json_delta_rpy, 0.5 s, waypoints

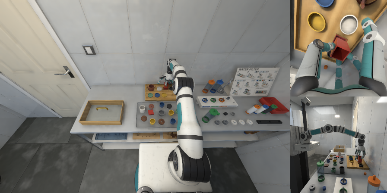R 797 -61 97, 0 0 -100, 89 -45 0, 38, tips 0 -27 146, 89 -29 145, 18 23 146, -15 21 145, -89 -29 145. Base. Camera 21 186 820, 64 -1 -77, -1 -100 0

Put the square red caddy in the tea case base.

{"arm": {"position": {"x": 0.4, "y": -1.5, "z": -11.9}, "rotation": {"roll": 0.0, "pitch": 0.1, "yaw": 0.5}, "grip": 0.15, "thumb": {"thumb_x": 1.0, "thumb_y": 13.0, "thumb_z": -6.0}, "index": {"index_x": -0.4, "index_y": 0.0, "index_z": 0.2}, "middle": {"middle_x": -11.0, "middle_y": -13.0, "middle_z": -7.9}, "ring": {"ring_x": 8.8, "ring_y": -6.0, "ring_z": -4.8}, "little": {"little_x": 0.4, "little_y": 0.1, "little_z": 0.2}}, "base": {"forward": -0.3, "left": 0.2, "turn_left": 0.0}}
